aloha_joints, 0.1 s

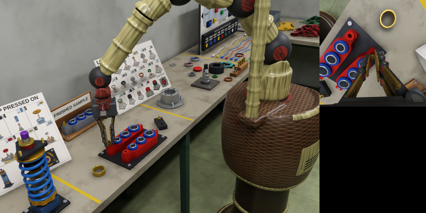R joints -57 36 29 75 -1 39 87, 391 553 77, 1 0 -100, 49 87 1, 12. Torso joints 259. Base. Camera -576 1043 799, 69 -54 -48, -64 -77 -5
[-0.997, 0.628, 0.508, 1.303, -0.012, 0.688, 1.522, 0.09, 0.259, 0.000, 0.000, 0.000]

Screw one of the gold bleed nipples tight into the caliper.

[-0.996, 0.628, 0.509, 1.301, -0.003, 0.690, 1.982, 0.06, 0.259, 0.000, 0.000, 0.000]
